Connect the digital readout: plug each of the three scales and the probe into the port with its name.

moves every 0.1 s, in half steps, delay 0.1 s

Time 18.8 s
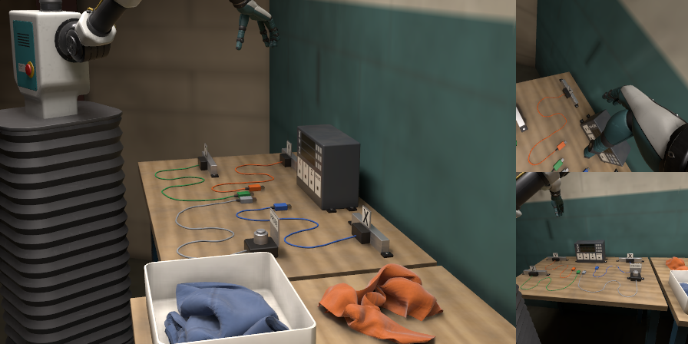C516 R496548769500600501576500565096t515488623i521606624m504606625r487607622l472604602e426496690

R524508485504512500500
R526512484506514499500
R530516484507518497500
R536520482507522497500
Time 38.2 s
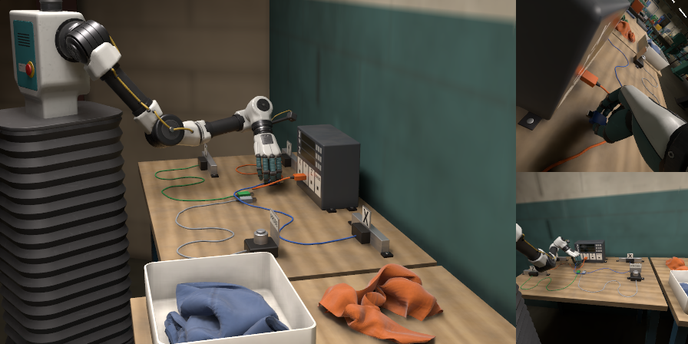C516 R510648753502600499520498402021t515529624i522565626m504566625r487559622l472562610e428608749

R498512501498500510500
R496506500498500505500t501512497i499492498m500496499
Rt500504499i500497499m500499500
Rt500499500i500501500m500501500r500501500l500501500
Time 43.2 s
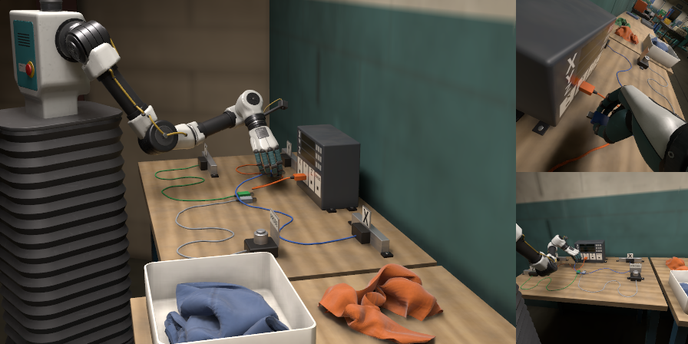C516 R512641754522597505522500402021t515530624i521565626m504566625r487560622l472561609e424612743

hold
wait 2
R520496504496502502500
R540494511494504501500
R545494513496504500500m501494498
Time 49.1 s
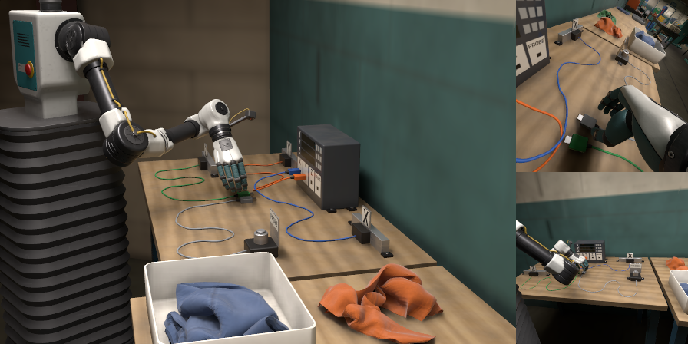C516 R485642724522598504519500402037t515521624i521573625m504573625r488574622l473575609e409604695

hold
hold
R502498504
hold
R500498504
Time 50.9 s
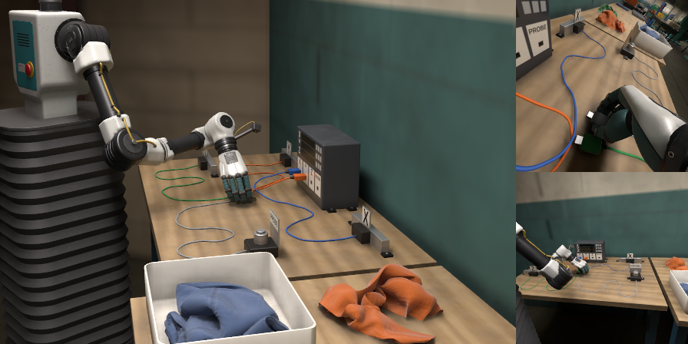C516 R489652725523597504516500401023t515527625i521566626m504566626r488564622l472566609e407611704

Rt501514496i499495498m500498498r500499500
Rt502519494i499493497m500496498
Rt501516495i500492497
R503488501i500490497m501494498r500499500
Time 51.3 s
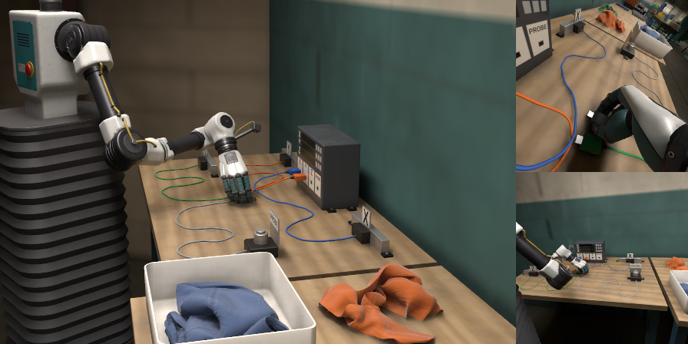C516 R489652725523597504516500401021t515530624i521566625m504566625r488561622l472563609e407611704

R506472499t501515496
R518454492500498500500
R535440480
R555442467500496500500
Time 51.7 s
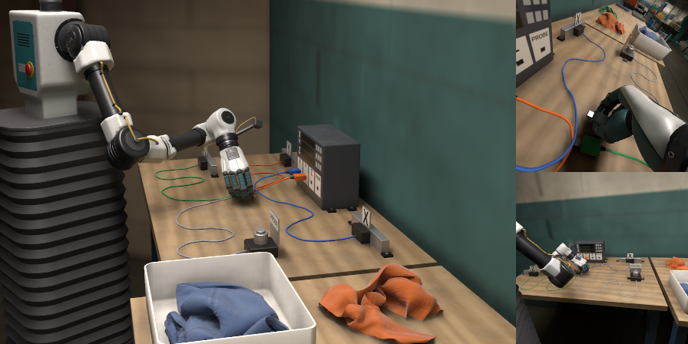C516 R491648724523597504517500401021t515530624i521566625m504566625r488560622l472563609e410608701

R572452455
R585468449500496500500
R592484450
R584498462
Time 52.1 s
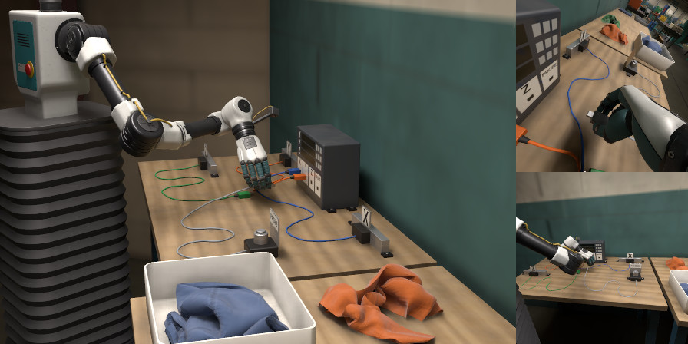C516 R505639716522597505519501402021t515530624i521566625m504566625r488560622l472563609e421596694

R569506478497498499500
R547508492497496499500
R526506499
R512502501
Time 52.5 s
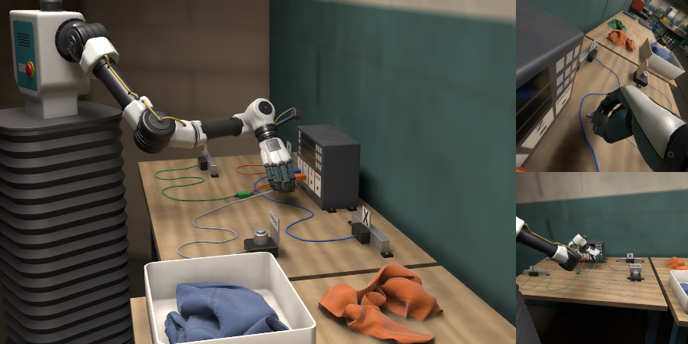C516 R520640710522598505521500402021t515530624i521566625m504566625r488560622l472563609e428597703

hold
hold
R498496501
hold
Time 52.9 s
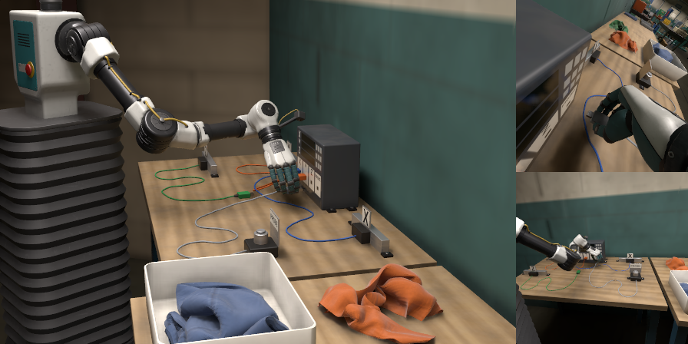C516 R522641710522597505521500402021t515530624i521566625m504566625r488560622l472563609e429598705

hold
hold
hold
R497496499
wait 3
R520494504500496500500
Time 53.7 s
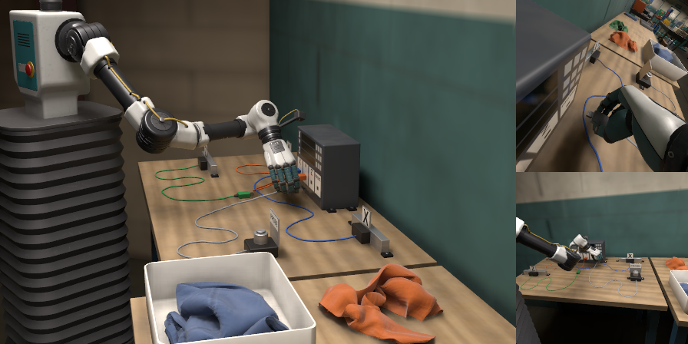C516 R522641710522597505521500402021t515530624i521566625m504566625r488560622l472563609e428598705

R539494509
R545496513500496500500
R538498511
R526496508
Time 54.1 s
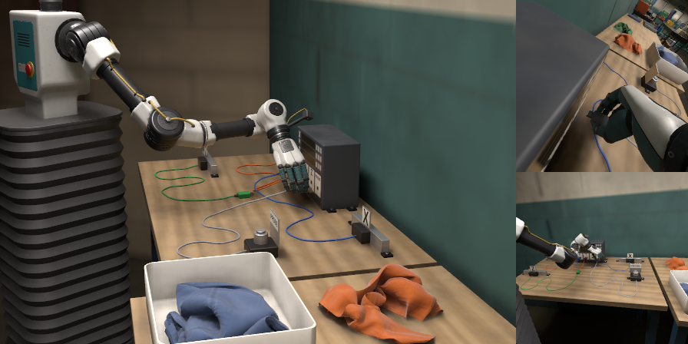C516 R529640712522597506524500403021t515530624i521566625m504566625r488560622l472563609e433598712

R518494505
R512494503499502498500
R511496504499504498500
hold
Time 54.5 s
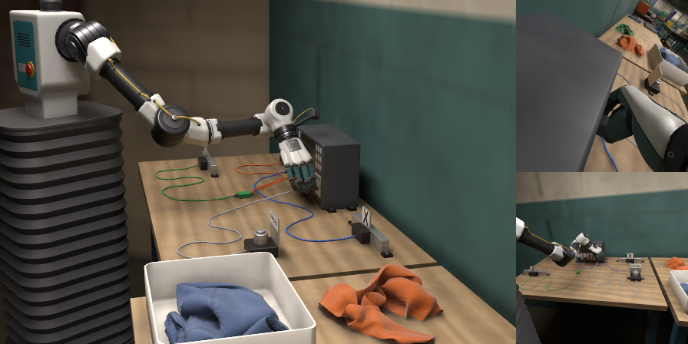C516 R533640713522597505523500403021t515530624i521566625m504566625r488560622l472563609e436598719

hold
R498494501500500500500
hold
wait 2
R506494504499506498500t504525491i499485496m500491497
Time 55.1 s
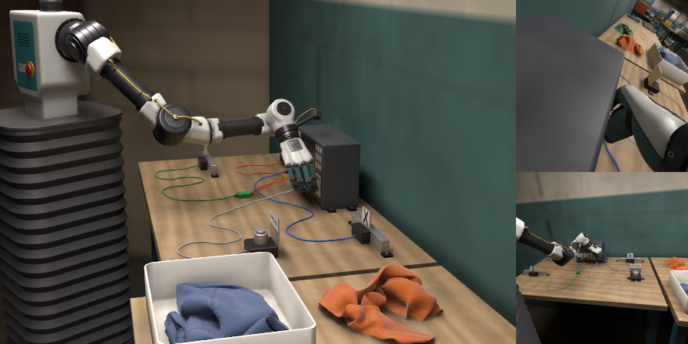C516 R534640713522597505522500402021t515530624i521566625m504566625r488560622l472563609e437597721

R515494509500512500500t505535484i499480493m500488495
R519494513500516500500t506536484i499480493
R519492518499516498500i500479492m500487495r500499500l500499500
R522492519501520497500
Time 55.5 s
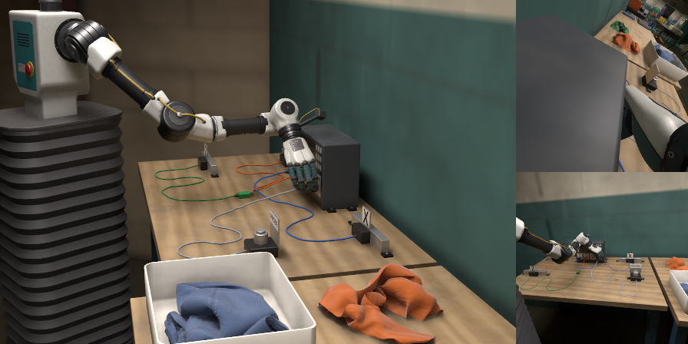C516 R535640713521598503515500401020t514531624i520565625m504566625r487561622l472563609e440596727

R521492521501520497500r501497499
R520492524501514497500t508535483m501487496r501493497
R519492522
R518492516502488495500
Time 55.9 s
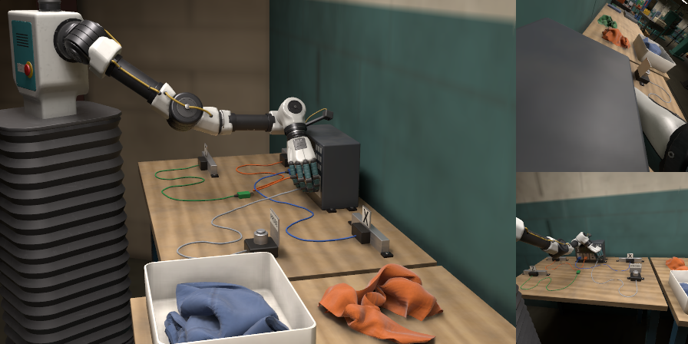C516 R537640714521598499501499400020t509533623i522566625m503569626r486564623l472562609e446591736

R517492514502476495500
R516492515503484497500t510533484m501484494r502492497
R516492517503498497500
R510492513502498495500
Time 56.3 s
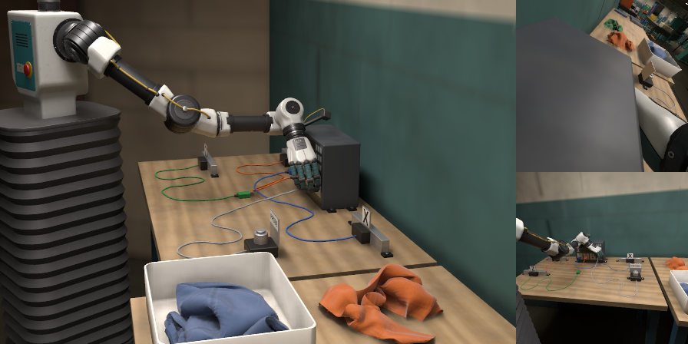C516 R537640714521598500509498400020t510533623i522567625m503569626r486564622l472562609e444592734

R502494505504488494500
R492494497505478496500
R488496492504474498500
R489496496500482500500
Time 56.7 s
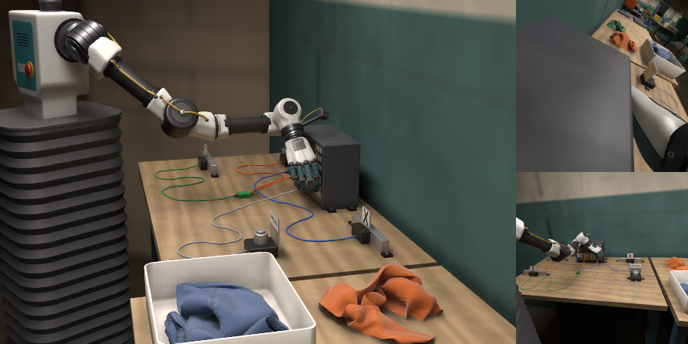C516 R536640714522597503515499401020t512533623i522566625m503568626r487562622l472562609e441595728

Rt505535483m501487496r501498500
R494496501500498500500
hold
Rt502536482i497478492
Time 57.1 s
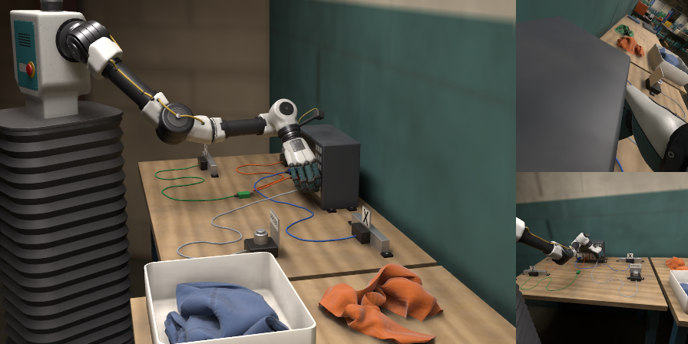C516 R536640714522597504522499403020t515532624i523566625m504567626r488559621l472562609e438597723

hold
Rt500519493i499489497m500494498
R492494497t501500500i501500500m500499500r501500500
R488488499t500498500i502502500m500502500r500502500l500502500
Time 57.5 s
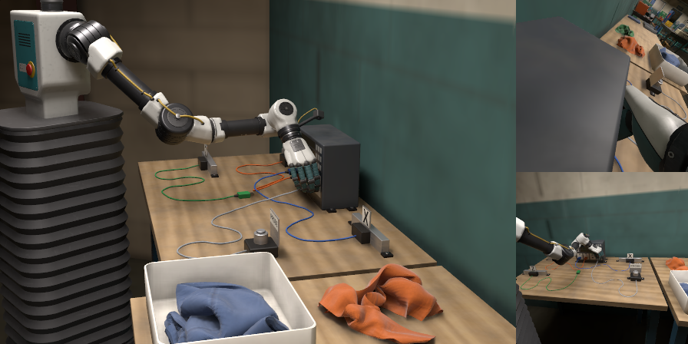C516 R536640713522597505523500403021t515531624i522567626m504567626r488559621l472562609e438597723

R482480499500498500500t500496500i501504500m500504500r500505500l500505500
R469472505t500490500i500508500m500508499r500513500l500511500
R457470513500496500500i499506500r500512500l500511500
R439472525t500494500i498501499m500501499l500508500
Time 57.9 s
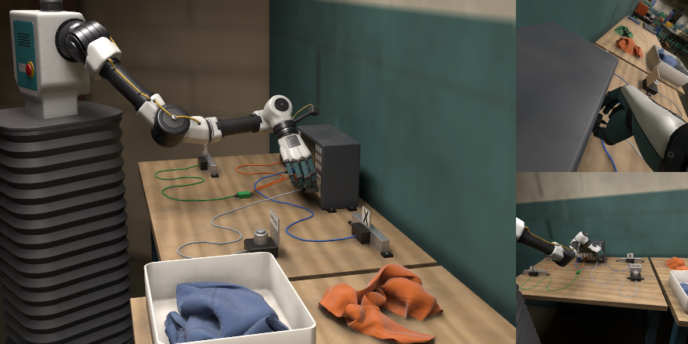C516 R532637714522597505523499403035t515524624i523574626m504574626r488569622l472570609e436597718

R420476536i498498500r499503500
R406484544501498502500
R403492548501496502500
R401500549
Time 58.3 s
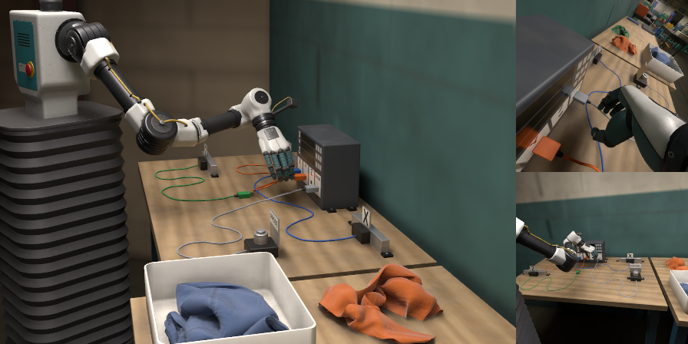C516 R515633721522597505525499403038t515520624i521573626m504573625r487574622l472575609e428600708

R404508550503496501500
R406516549
R408524548501498502500
R416528542500498500500
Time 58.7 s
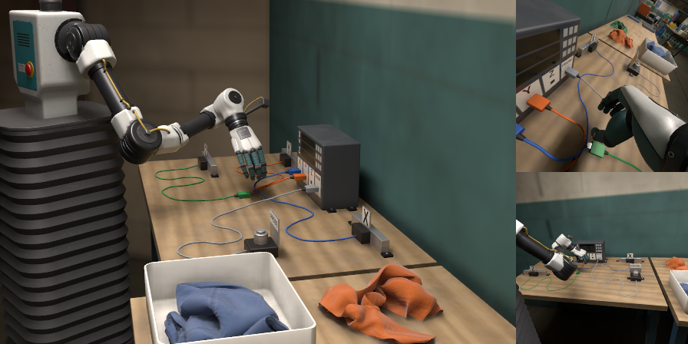C516 R496636731522597507528500404038t515520624i521573626m504573625r487574622l472575609e417605703

R437526530500496500500
R458522519
R478518510
R490510502
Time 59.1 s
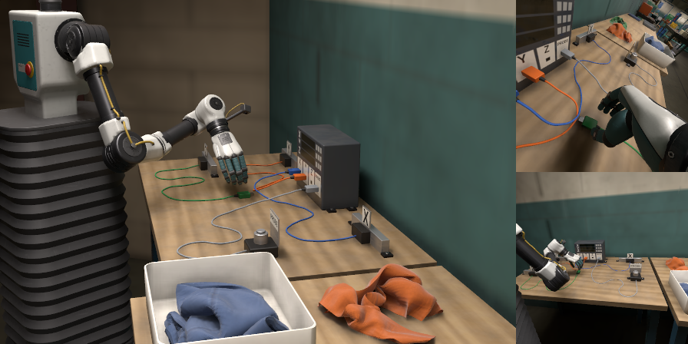C516 R484641736522597507530500404038t515520624i521573626m504573625r487574622l472575609e406613708

R496504502
hold
hold
hold
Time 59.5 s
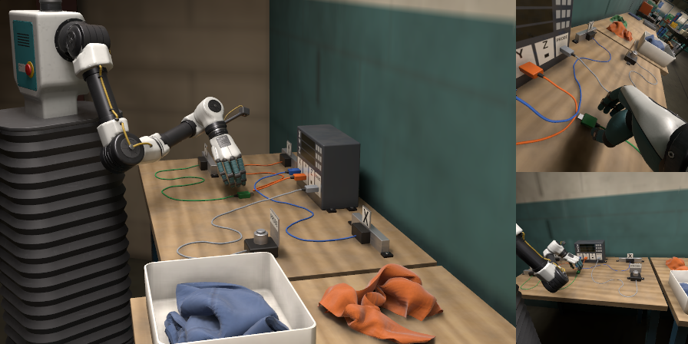C516 R483642736522597507529500404038t515520624i521573626m504573625r487574622l472575609e404614709

hold
R513524505
R526548508
R521550508
R508530503t500504500i500494499m500495500r500495500l500495500
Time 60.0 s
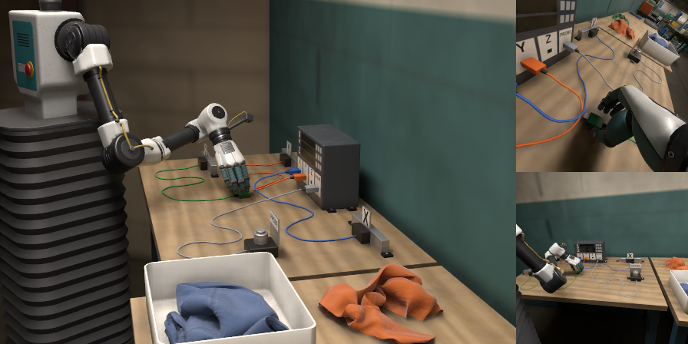C516 R487649737521597507529501404038t515520624i521573626m504573625r487574622l472575609e404616712

R500514500i500494499
R498508501t500504500i500495500m500495500r500495500l500495500
Rt500503500i500497500m500495500r500495500l500495500
Rt500503500i500496500m500495500r500495500l500495500
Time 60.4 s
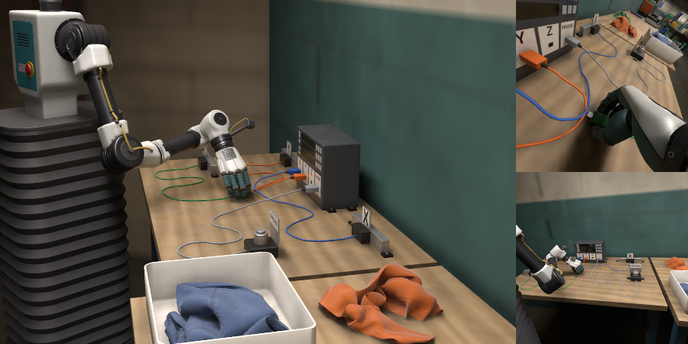C516 R487652737522597507529500404028t515524624i521567625m504568625r487568621l472570609e403617714

Rt500503500i500496500m500495500r500495500l501495500
Rt500499500i500496500m500495500r500495500l501495500
Rt500502500i500499500m500499500r500496500
Rt501510498i500498499m500499499r500497500
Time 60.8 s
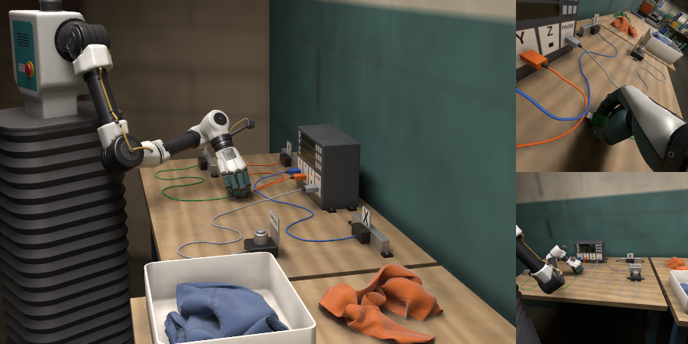C516 R487652737522597507529500404024t515524624i521563625m504563626r487562622l473563609e403617714

Rt501517496i500495498m500498499
R498490501498500501500t501517495i500493497m500497498
R499472498498502501500i500490497m500494498r500498500l500498500
R509452491500504500500
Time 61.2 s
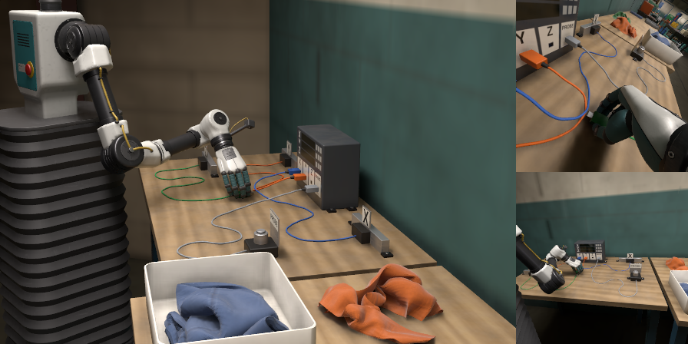C516 R487651737521598506529500404021t516528624i521564625m504565625r487560622l473562609e403617714

R527438481500504500500m500493498
R549438472500504500500
R571450462500504500500
R587468459500504500500
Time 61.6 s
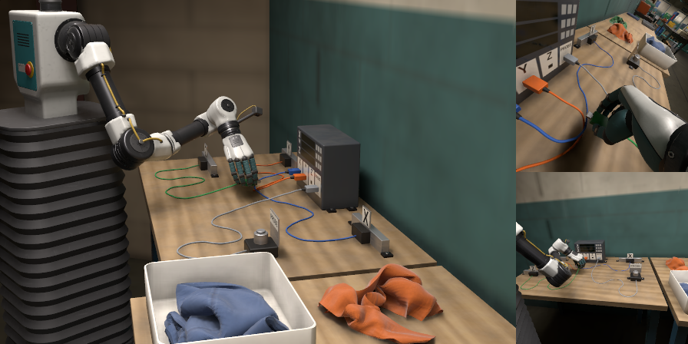C516 R494640732521597506527500404021t516528624i521564625m504564625r487558621l473560609e411611709

R596486464500504500500
R587500474500504500500
R568508485499504498500
R544510496499504498500
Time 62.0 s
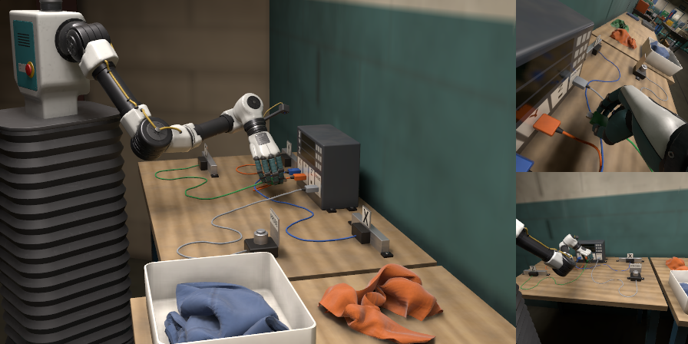C516 R513639725521598506524501403021t516528624i521564625m504564625r487558621l473560609e424605710

R524508500
R512502501
R503500501
hold
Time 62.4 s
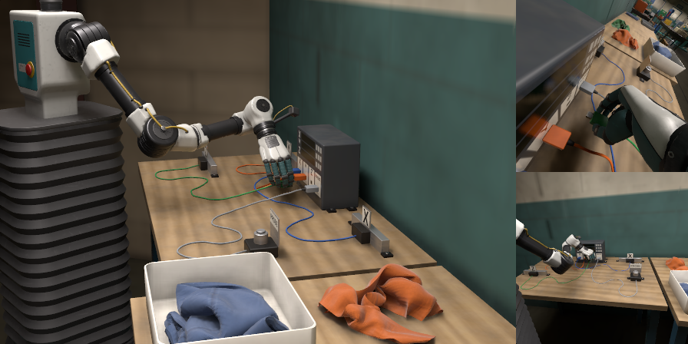C516 R518640725521598505522500403021t516528624i521564625m504564625r487558621l473560609e427604716

hold
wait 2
R521496504497500499500
R542494505496500500500
R545494508
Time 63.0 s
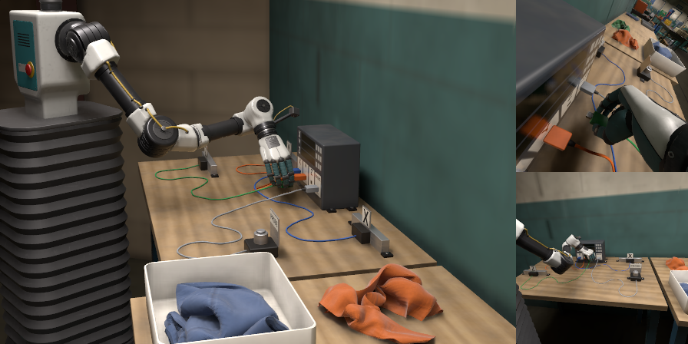C516 R520641725522597505522500403021t516528624i521564625m504564625r487558621l473560609e428605718

R537496510
R527496507
R518494505
R512494503
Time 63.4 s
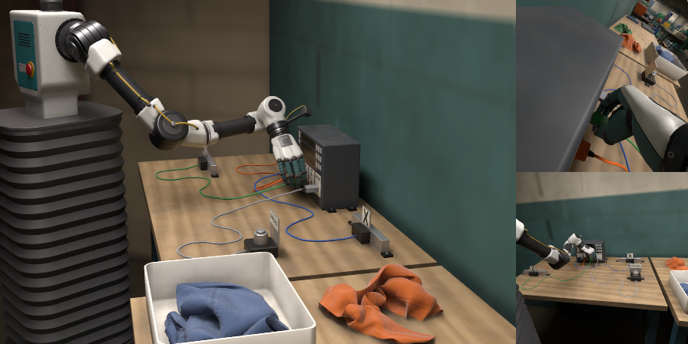C516 R528641727521598503522498403021t516528624i521564625m504564625r487558621l473560609e434602727

R511496504499502498500
R506496504
hold
hold
